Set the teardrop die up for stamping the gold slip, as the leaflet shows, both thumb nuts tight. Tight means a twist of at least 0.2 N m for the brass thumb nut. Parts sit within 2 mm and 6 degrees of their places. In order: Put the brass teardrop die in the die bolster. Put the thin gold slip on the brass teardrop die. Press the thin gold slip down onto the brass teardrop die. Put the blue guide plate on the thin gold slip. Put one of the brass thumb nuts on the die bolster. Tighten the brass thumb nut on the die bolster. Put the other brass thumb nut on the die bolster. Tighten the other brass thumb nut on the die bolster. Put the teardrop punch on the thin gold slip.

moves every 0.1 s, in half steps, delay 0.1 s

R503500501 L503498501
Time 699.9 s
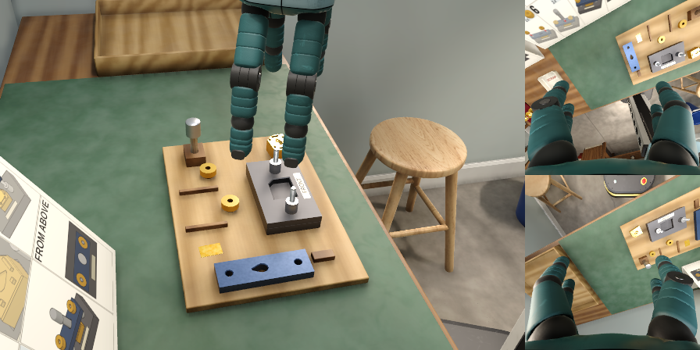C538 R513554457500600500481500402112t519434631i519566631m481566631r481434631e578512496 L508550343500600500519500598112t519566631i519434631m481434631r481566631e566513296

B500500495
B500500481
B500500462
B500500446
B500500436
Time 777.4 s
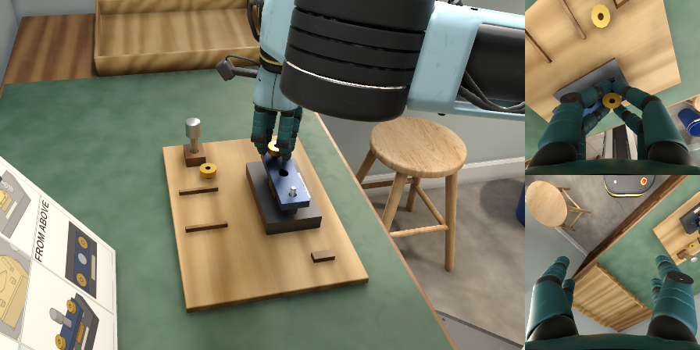C538 R536554489500600500453500412112t519434631i519566631m481566631r481434631e610512507 L512611412501600500527500596000t518507631i519492631m481489631r481509631e520536338

L502500499500596500500i500510495r500489495e499502503
L502498499501634502500t500493497i500511495m500510496r500489495
L502498499501652502500t500493497i500512495m500511496r500488495
L502498499500656500500t500492496i500514494m500512495r500487494e499504498
L502498499500658500500t500491496i500515493m500513494r500485493
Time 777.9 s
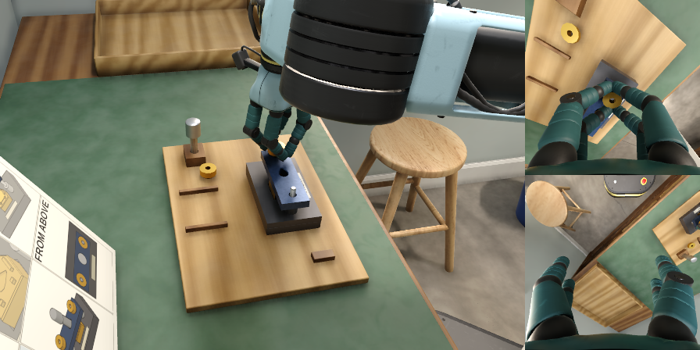C538 R536554489500600500453500412112t519434631i519566631m481566631r481434631e610512507 L512611412500600500578500563000t519505630i519493630m481494630r481506630e520537338

L502498499500658500500i500515492m500513493
L502498499502658499500e499508503
L502498499502658499500
L502498499499658498500
L502498499500660500500e499504503
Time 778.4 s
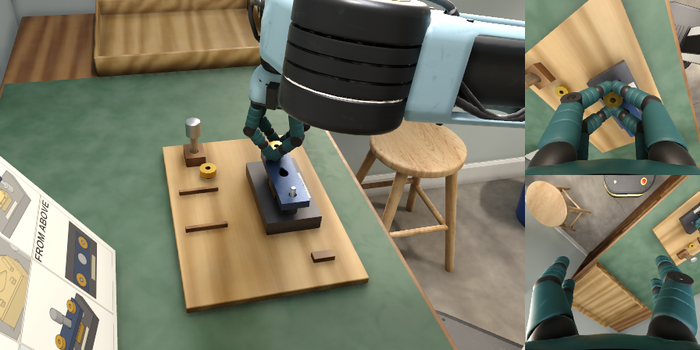C538 R536554489500600500453500412112t519434631i519566631m481566631r481434631e610512507 L512611412500600500592500460000t519505630i519494630m481497629r481504630e520538337

L502498499500660500500
L502498499500660500500
L502498499500658500500e499504503
L502498499500658500500
L502498499500658500500
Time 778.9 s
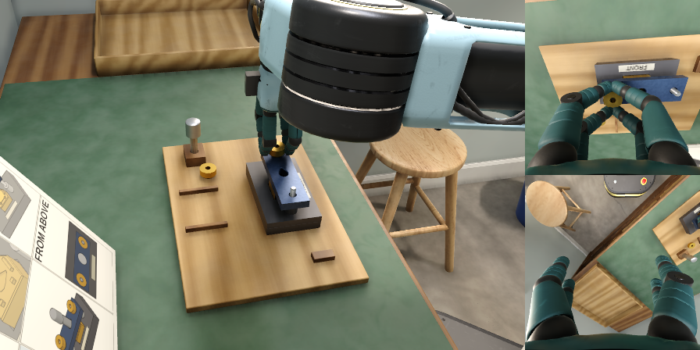C538 R536554489500600500453500412112t519434631i519566631m481566631r481434631e610512507 L512611412500600500506500400000t519505630i519494630m481497629r481504630e520540337

L502500499500658500500e499502503
L502500499500658500500
L502498499500658500500m500510495
L502498499500660500500e499506503
L502498499502660499500
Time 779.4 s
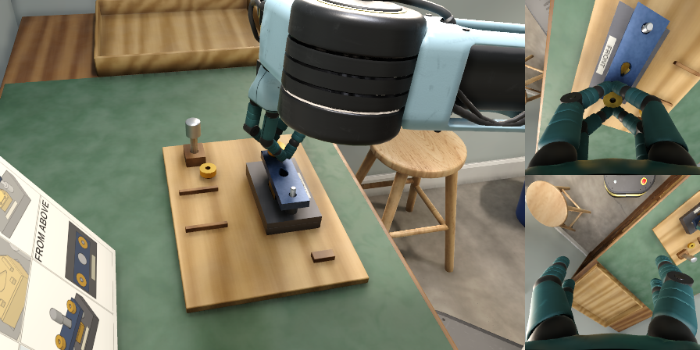C538 R536554489500600500453500412112t519434631i519566631m481566631r481434631e610512507 L512611412500600500414500449000t519505630i519494630m481497629r481504630e520541337

L502500499502658499500e500502500
L502498499500658500500
L500498500500658500500
L500498500500658500500t500495497i500510495m500506497r500493496e499502503
L500498500502642499500t500503500i500500499m500496501r500503500
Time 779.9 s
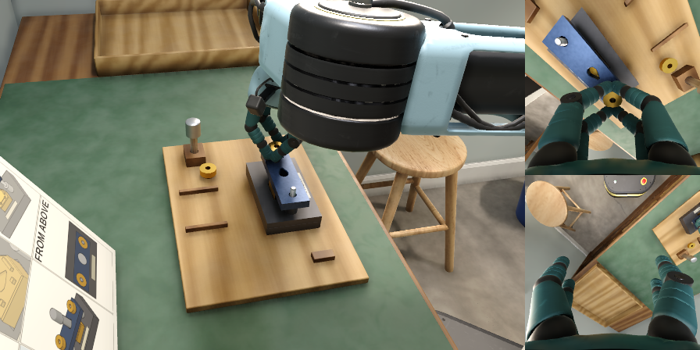C538 R536554489500600500453500412112t519434631i519566631m481566631r481434631e610513507 L512611412501600500416501554000t519505630i519494631m481497629r481503630e520542337

L502498499503562501500t499509501i500493500m500490502r500511501
L502498499501466502500t499509501i500493500m500488502r500512502e500498500
L501500497500390500500t499508501i500493501m500488502r500511502
L501500497500356500500t500503500r500505501e500492506
L502500499500344500500i500498500m500499500r500501500
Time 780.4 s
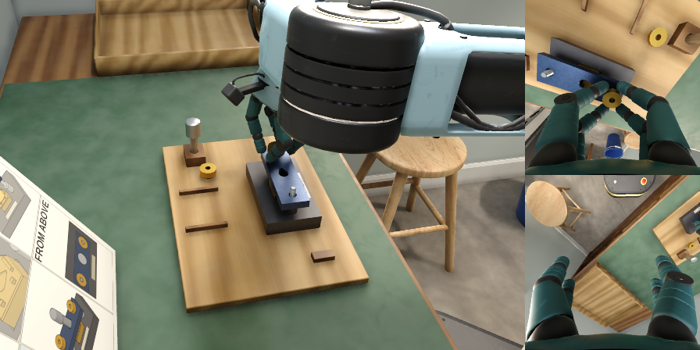C538 R536554489500600500453500412112t519434631i519566631m481566631r481434631e610512507 L512611412500600500435500576012t518514631i519487631m481486631r481514631e520542337

L502498499498342501500i500501500
L502498499498342501500i500501500m500502500
L502498499498342501500e499496504
L502500499500342500500
L502500499500342500500e500490506
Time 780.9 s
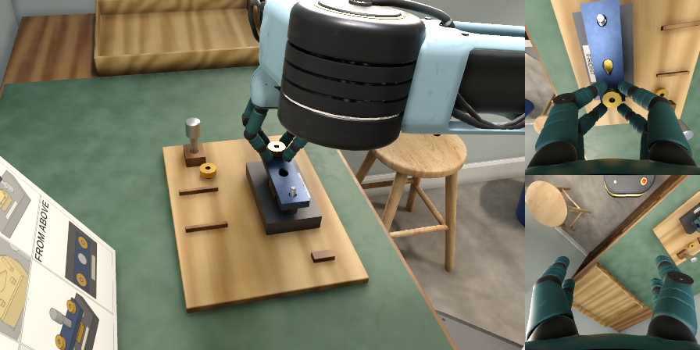C538 R536554489500600500453500412112t519434631i519566631m481566631r481434631e610512507 L512611412500600500402500478014t518515631i519485631m481485631r481515631e520541337

L502498499500342500500
L502498499500342500500
L502500499500342500500
L502500499500342500500e499496504
L502498499500340500500
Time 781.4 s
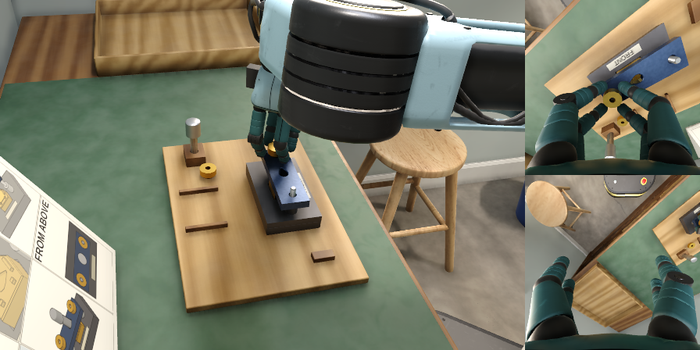C538 R536554489500600500453500412112t519434631i519566631m481566631r481434631e610512507 L512611412500600500475500403013t518515631i519486631m481485631r481515631e520540337

L502498499500340500500
L502498499500342500500e500494506
L502498499500342500500
L502498499500342500500
L502498499498342501500e500492506
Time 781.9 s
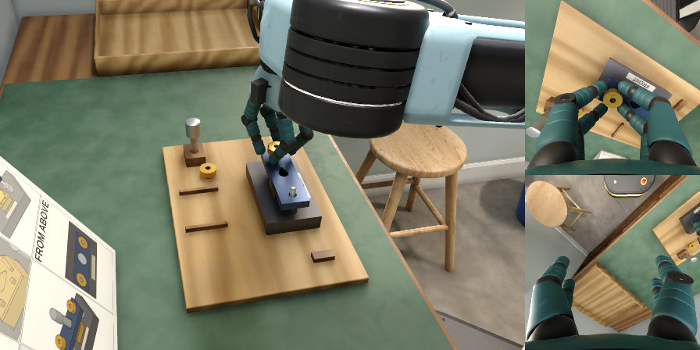C538 R536554489500600500453500412112t519434631i519566631m481566631r481434631e610512507 L512611412501600500575500434013t518515631i519486631m481485631r481515631e520539338

L502500499498342501500
L502500499498342501500
L502498499501342502500e501494502
L502498499501342502500t500495500i500505500m500505500r500495500
L502498499501340502500e501490504
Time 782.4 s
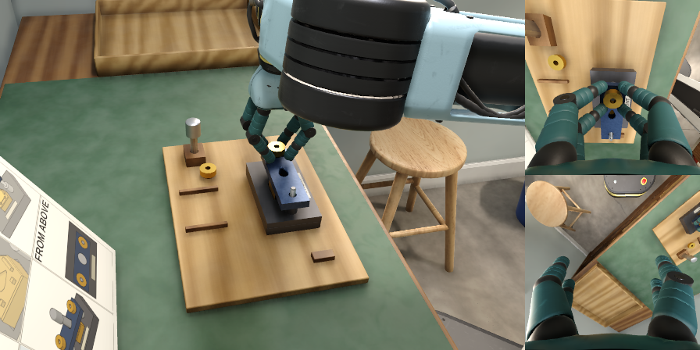C538 R536554489500600500453500412112t519434631i519566631m481566631r481434631e610512507 L512611412501600499593500537013t518515631i519486631m481485631r481515631e520538338

L502500499500348500500t500495500i500505500m500505500r500495500
L502500499500390500500t500495500i500505500m500505500r500495500
L502498499500438500500t500495500i500505500m500505500r500495500
L502498499t500497500i500503500m500501500r500499500
Lt500497498i500506497m500506497r500495497
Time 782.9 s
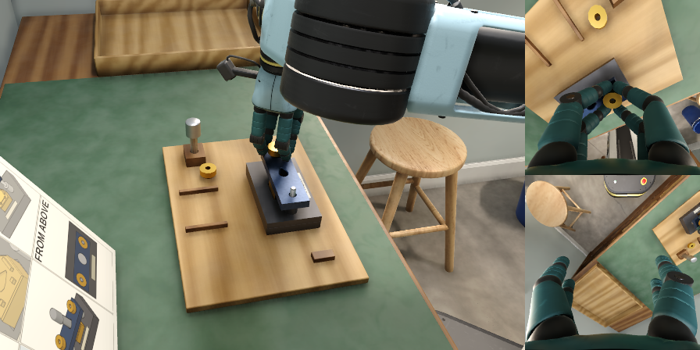C538 R536554489500600500453500412112t519434631i519566631m481566631r481434631e610513507 L512611412500600500529500596000t518508631i519492631m481491632r481508631e520537338

Lt500494496i500511494m500511494r500490495
Lr500490495
L502498499500526500500t500493497i500511495m500511495r500490495
L502498499500574500500e499502503
L502498499500618500500
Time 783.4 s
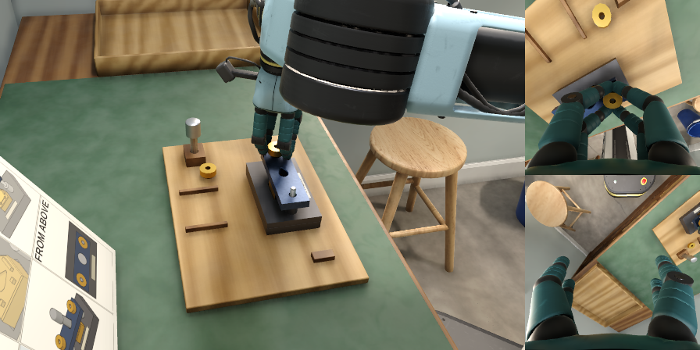C538 R536554489500600500453500412112t519434631i519566631m481566631r481434631e610513507 L512612412500600500528500596000t519507630i519494630m481494630r481507630e520537338

L502498499500646500500t500493497m500511495r500489495e499502503
L502498499500654500500t500492496i500513493m500512494r500487494
L503498501500658500500t500491496i500515492m500513493r500486493
L503498501502658499500m500514493r500485493e499504503
L502498499502660499500
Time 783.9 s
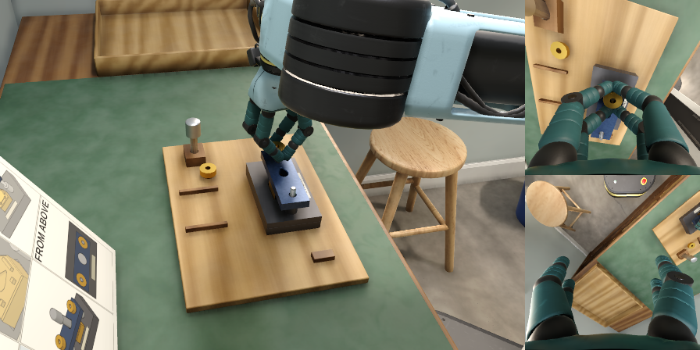C538 R536554489500600500453500412112t519434631i519566631m481566631r481434631e610512507 L512612412500600499594500535000t519506630i519494631m481495630r481507630e520538338

L502498499502658499500
L502498499500658500500
L502498499500658500500e499506503
L502498499500660500500
L502498499500660500500
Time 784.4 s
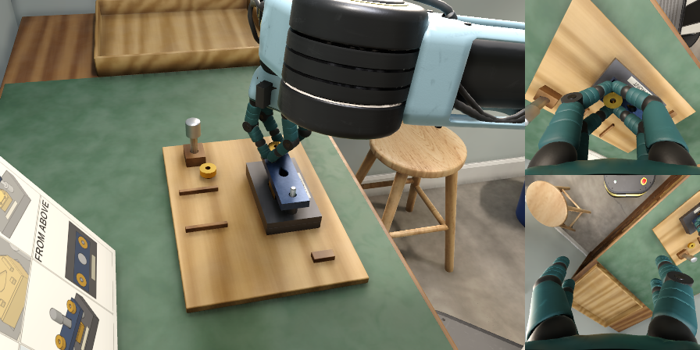C538 R536554489500600500453500412112t519434631i519566631m481566631r481434631e610512507 L512612412500600500574500433000t519505630i519494631m481495630r481506630e520539337

L502498499500660500500e499502503
L502498499500658500500
L502498499500658500500
L502498499500658500500e499504503
L502498499500660500500
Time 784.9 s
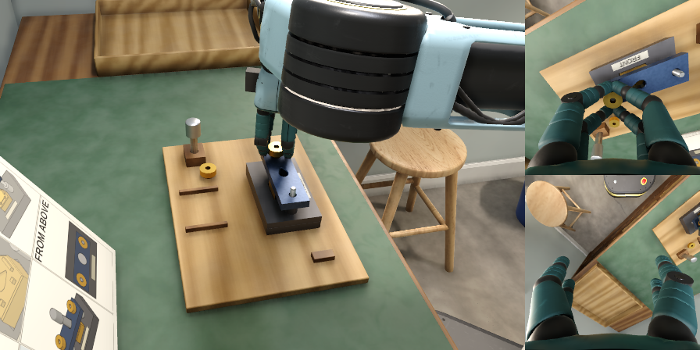C538 R536554489500600500453500412112t519434631i519566631m481566631r481434631e610512507 L512612412500600500473500404000t519505630i519494631m481495630r481506630e520540337

L502498499500660500500
L502498499500660500500e499500504
L502498499500658500500
L500498500500658500500
L500498500500658500500
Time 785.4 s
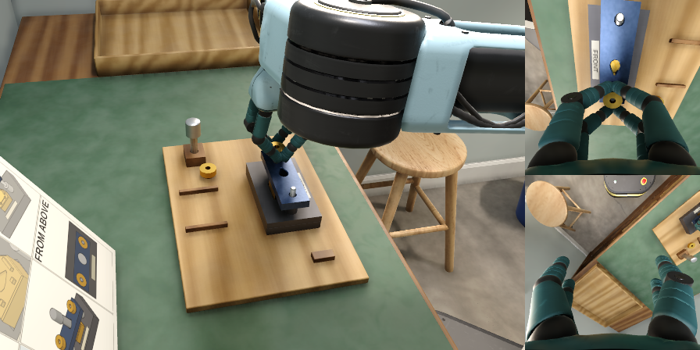C538 R536554489500600500453500412112t519434631i519566631m481566631r481434631e610512507 L512612412500600500402500481000t519505630i519494631m481495630r481506630e520541337

L500498500502658499500e499506503
L502498499502658499500t499493497i500513493m500512494r500488494
L502498499502660499500t500500499i500505497m500503497r500496497e500500500
Lt500507501i500495500m500494500r500505500
L502498499500518500500t500509501i500492501m500491501r500508501
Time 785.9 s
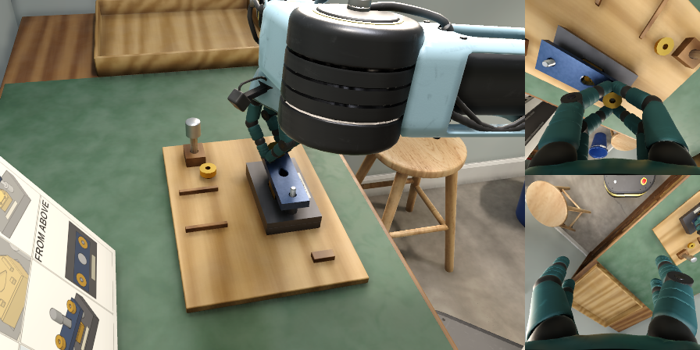C538 R536554489500600500453500412112t519434631i519566631m481566631r481434631e610512507 L512612412501600500438500578000t519506630i519494631m481495630r481507630e520542337

L502498499498432501500i500492500m500491501
L502498499498378501500i500493501m500492502r500505501e499496504
L502500499499360503500i500497500m500497501
L502498499501354502500i500499500r500501500
L502500499500354500500i500501500m500501500e500498500
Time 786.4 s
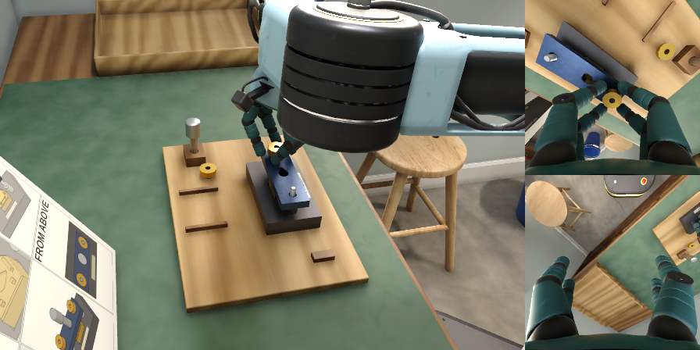C538 R536554489500600500453500412112t519434631i519566631m481566631r481434631e610512507 L512612412500600500418501557014t519514631i519484631m481485631r481514631e520542337

L502500499500352500500
L502500499500352500500e499494504
L502498499500352500500
L502498499500354500500
L502498499500354500500e500492506
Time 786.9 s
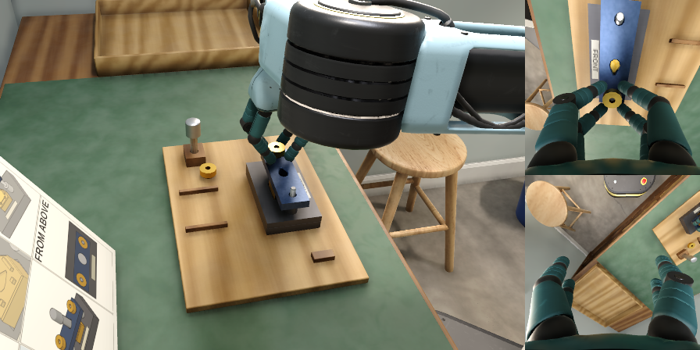C538 R536554489500600500453500412112t519434631i519566631m481566631r481434631e610512507 L512612412500600500408500460013t519514631i519485631m481485631r481515631e520541337

L502500499500354500500
L502498499500352500500
L502498499500352500500
L502498499500352500500e499496504
L502500499500352500500t500495500i500505500m500506500r500495500
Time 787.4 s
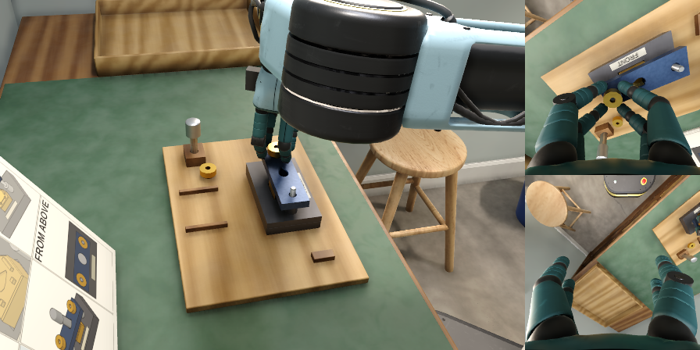C538 R536554489500600500453500412112t519434631i519566631m481566631r481434631e610513507 L512612412500600500486500401013t519514631i519485631m481485631r481515631e520540337

L502500499500354500500
L502500499500378500500t500495500i500505500m500506500r500495500e500492506
L502498499500422500500t500495500i500505500m500506500r500495500
L502498499500462500500t500495500i500505500m500505500r500495500
Lt500499499i500502499m500502499r500499499
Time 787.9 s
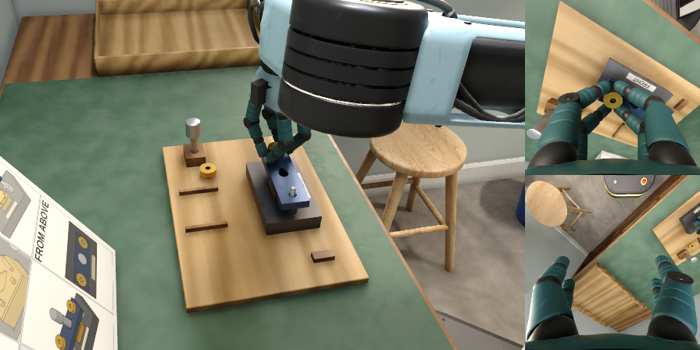C538 R536554489500600500453500412112t519434631i519566631m481566631r481434631e610512507 L512612412500600500570500428002t519509631i519491631m481492631r481509631e520539338

Lt500496498i500507497m500507496r500494497
Lt500492496i500512494m500513493r500488494
L502498499500508500500t499489495i500516492m500517491r500484492
L504498499500548500500
L504498499500594500500
